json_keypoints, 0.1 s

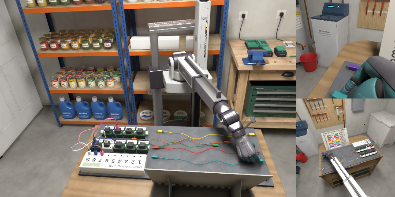R 911 184 33, 12 56 -82, 98 -22 0, 0, tips 18 37 121, 16 60 122, 7 32 70, -8 28 64, -17 31 56. Base. Camera 1678 -334 925, -84 4 -54, 9 99 -7
{"arm": {"points": [896.6, 116.8, 131.6, 901.3, 186.4, 33.4, 920.9, 182.1, 33.4], "thumb": [17.7, 37.0, 121.4], "index": [16.3, 59.5, 121.7], "middle": [6.9, 32.4, 69.6], "ring": [-7.6, 28.4, 63.5], "little": [-16.7, 31.1, 55.8]}, "base": [0.0, 0.0, 0.000]}

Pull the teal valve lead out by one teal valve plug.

{"arm": {"points": [896.1, 116.6, 124.9, 901.2, 186.3, 26.8, 920.7, 181.9, 26.8], "thumb": [19.4, 49.2, 116.3], "index": [18.1, 47.7, 117.7], "middle": [6.8, 32.3, 69.3], "ring": [-7.8, 28.5, 62.6], "little": [-16.7, 31.3, 57.0]}, "base": [0.0, 0.1, 0.000]}
